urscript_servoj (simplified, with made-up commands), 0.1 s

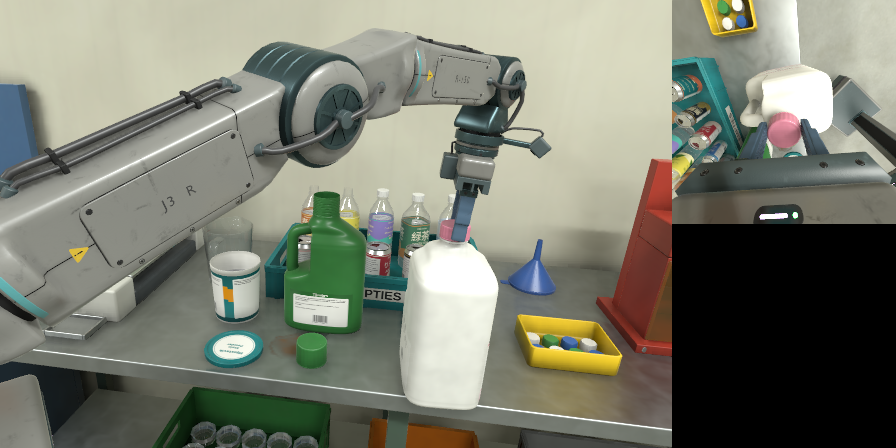R joints -4 61 9 32 -4 90 -124, 745 88 284, -6 6 -100, -74 -67 0, 47. Torso joints 608. Camera 176 -332 527, 57 75 -34, 80 -60 4
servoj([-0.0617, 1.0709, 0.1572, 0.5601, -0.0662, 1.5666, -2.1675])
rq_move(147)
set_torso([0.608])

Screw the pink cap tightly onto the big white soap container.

servoj([-0.0685, 1.0261, 0.1024, 0.6672, -0.0112, 1.4732, -1.7699])
rq_move(170)
